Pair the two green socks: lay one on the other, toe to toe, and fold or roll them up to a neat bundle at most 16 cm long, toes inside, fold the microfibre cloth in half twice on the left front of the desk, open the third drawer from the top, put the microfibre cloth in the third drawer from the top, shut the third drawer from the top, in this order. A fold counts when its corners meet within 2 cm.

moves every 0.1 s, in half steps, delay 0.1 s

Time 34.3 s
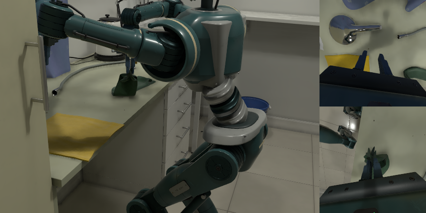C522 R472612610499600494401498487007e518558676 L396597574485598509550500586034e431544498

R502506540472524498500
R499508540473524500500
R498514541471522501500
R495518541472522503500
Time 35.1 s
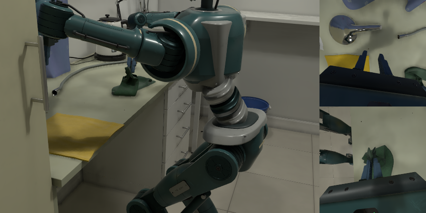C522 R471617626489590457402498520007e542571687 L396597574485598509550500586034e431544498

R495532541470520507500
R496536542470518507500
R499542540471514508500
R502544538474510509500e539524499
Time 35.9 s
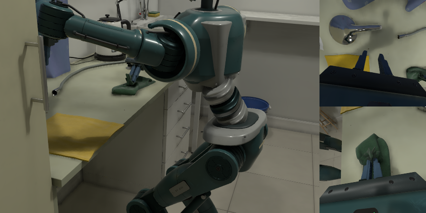C522 R471633642470565430408500539009e561583688 L396597574485598509550500586034e431544498

R499500498500500500539
R500500497500500500500
hold
hold
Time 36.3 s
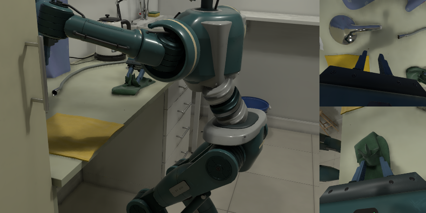C522 R472634643470564429408500539044e561584688 L396597574485598509550500586034e431544498

hold
hold
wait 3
R506494518513500493500
R513488535526500489500
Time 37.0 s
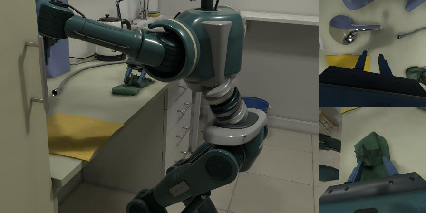C522 R472634643470564430408500539056e561584688 L396597574485598509550500586034e431544498

R515482538531500488500
R515482534531500488500
R513476528531500488500
R510470520529498486500
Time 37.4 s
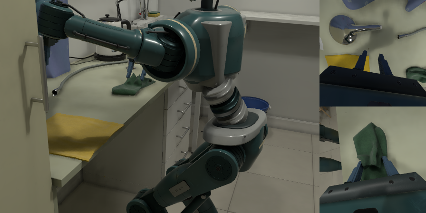C522 R475631650476579444408500539056e561578689 L396597574485598509550500586034e431544498

R506464515529500486500
R506462515529502489494e482464503
R515466524518510494500e511472502 Le501494502
R522476534501518502491
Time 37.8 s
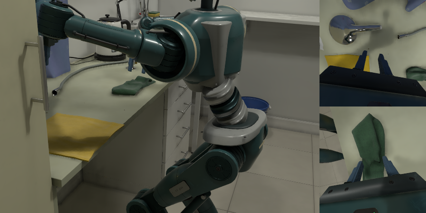C522 R476624654484591463408500540055e558572690 L396598574485598509550500586034e431545498

R524494537487522507500
R522506534478520511496
R519510530475518513500
R515510528478516514500
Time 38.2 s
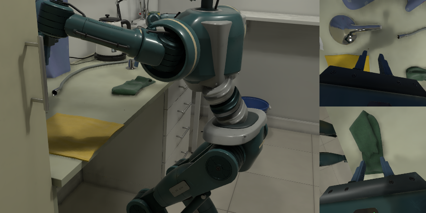C522 R481621661475588460415499552042e569571690 L396597574485598509550500586034e432543498

R510506517486512508500
hold
R500500500
hold
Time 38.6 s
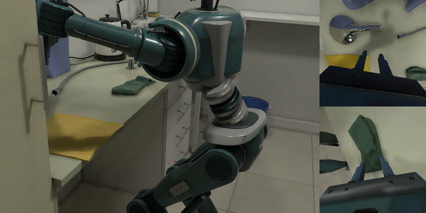C522 R483622665466582454419500559042e576572688 L396597574485598509550500586034e432544498

R501506502
R510530503
R516556506
R516564506
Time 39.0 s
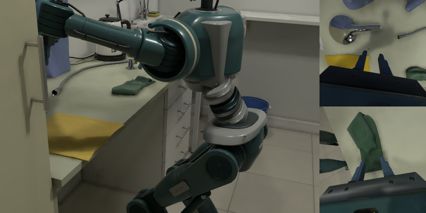C522 R485627665466582454419500559042e577572688 L396597574485598509550500586034e432544498

R511556505
R507542503
R504530502
R501516502
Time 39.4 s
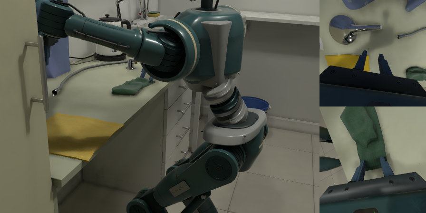C522 R487637666466582454419500559042e578575688 L396597574485598509550500586034e432544498

hold
R501510502500500500490
R503510500502500499490
R503510500502500499491
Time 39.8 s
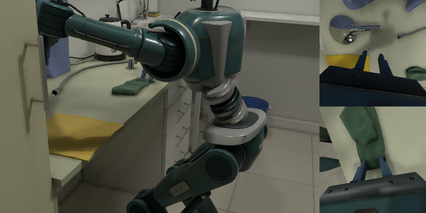C522 R487637666465581453419500559033e578575688 L396597574485598509550500586034e432543498

hold
hold
hold
R501510502500500497490
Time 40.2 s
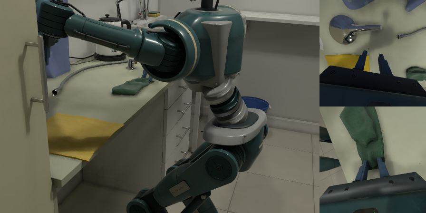C522 R487637666465582454419499559028e578575688 L396597574485598509550500586034e432544498

R501510502500500497490
R502510499502500499496
hold
hold
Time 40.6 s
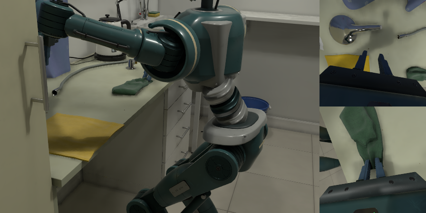C522 R487637666465582454419499559015e578575688 L396597574485598509550500586034e432544498

hold
R502510499499500498492
R502510499499500498492
hold
hold
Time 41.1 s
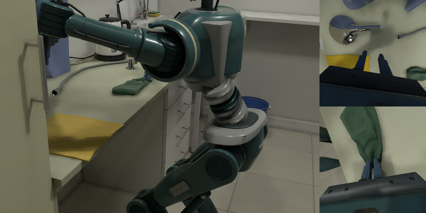C522 R487637666465581453419499559007e578575688 L396597574485598509550500586034e432544498

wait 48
R495484494510500490500
R489456485520500483500
R484436477526500481500e460474509
R482434476530500481500e447476509
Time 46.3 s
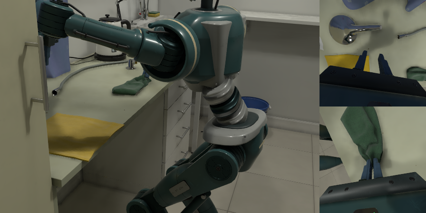C522 R485632664472588461419500559007e576574688 L396597574485598509550500586034e432544498

R481442474532498479500e434480508
R482452471531498478500e423476506
R479462468529498479500e411476500
R479470464529496479500
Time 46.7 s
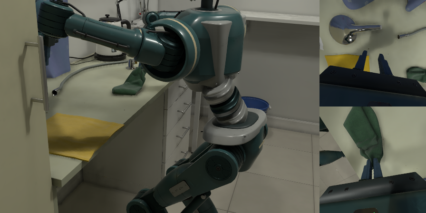C522 R481620658486597482419500559007e562569690 L396598574485598509550500586034e432543498

R480480462529494479500
R479484461530492481500
R478490462530492481500
R479494464530492481500
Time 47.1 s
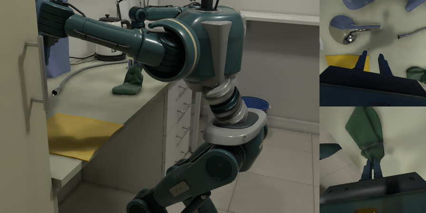C522 R477616650502600503416500555007e542564688 L396597574485598509550500586034e432544498

R479498464532494482500
R479502464532494482500e411468451
R480504465532492482500e415458443
R482506468530492483500e419460435
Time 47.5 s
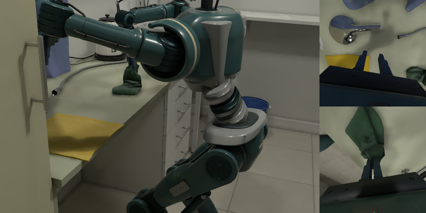C522 R472616642515595526414500550007e522559679 L396597574485598509550500586034e432543498

R481512470530494483500e424464429
R479516471532494482500e426470420
R479518468533494484500e428482414
R481522467531496485500e433488407
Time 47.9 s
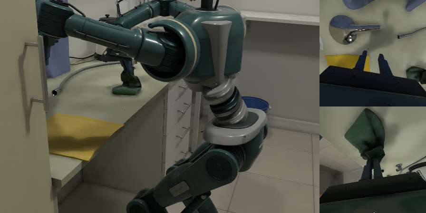C522 R468618635525584548411500546007e505552664 L396597574485598509550500586034e432544498

R481532467529496486500e439490398
R479536468528496487500e446502398
R482538468522498489500e458520414
R487538475516498491540
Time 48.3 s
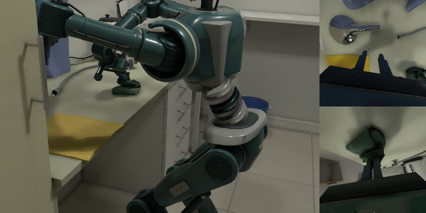C522 R464625628532569565410500544007e492550643 L396597574485598509550500586034e432544498

R492524486509500496540
R498510494503500500540
R500502500500500500534
hold
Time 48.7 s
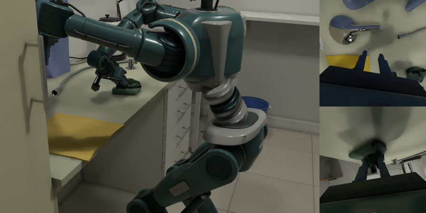C522 R463629626534564569410500544034e488555634 L396597574485598509550500586034e432543498

R500500500
hold
hold
hold
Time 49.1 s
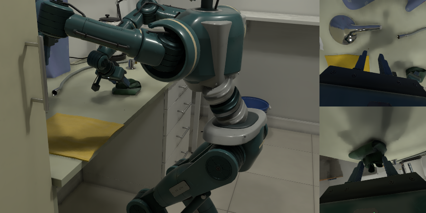C522 R462629626534564569410501543054e488555634 L396597574485598509550500586034e432544498

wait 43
R492494481486500508513 L509504486499486498500
R483488463473500514523 L520508473498470494500
R480480458467500516500 L524510468500464493500
R482476461466500515517 L524510468501464494500
